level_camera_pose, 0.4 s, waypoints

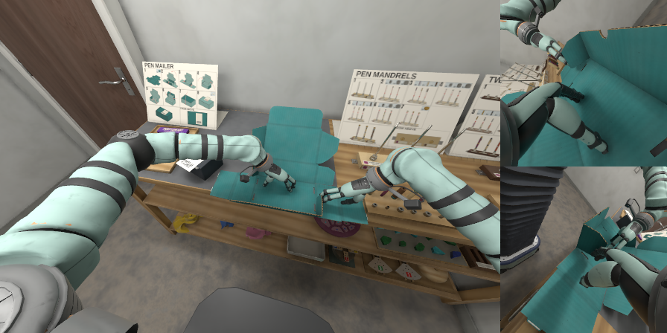R 283 477 265, 11 99 -2, -97 11 19, 52, tips 7 46 99, 18 110 90, 3 110 91. L 83 502 355, 5 100 9, -97 3 23, 81, tips 12 9 104, 18 -86 105, 3 -88 105. Base. Camera 1355, -3 74 67, 100 3 0
R571619316511599498403511519052t500500500i500500500m500500500 L521626339505600509403503523081t500500500i500500500m500500500 B500500500

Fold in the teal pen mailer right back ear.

R584612322510599497404510527051t501501499 L520628339504600508403502523081t501500500i500497499m500499500
